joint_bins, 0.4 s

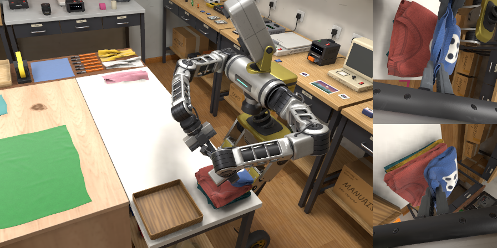R joints 98 -16 -99 51 -37 71 -24, 378 237 988, -43 51 -75, -87 1 50, 7. L joints 119 61 -126 81 -44 104 -68, 380 340 989, -47 -38 -80, -86 1 50, 8. Torso joints 367. Base. Camera 905 961 1767, -39 -71 -58, -89 45 5

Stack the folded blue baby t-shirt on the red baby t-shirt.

115 122 124 111 124 131 117 10 111 122 129 118 126 117 117 10 128 128 128 128
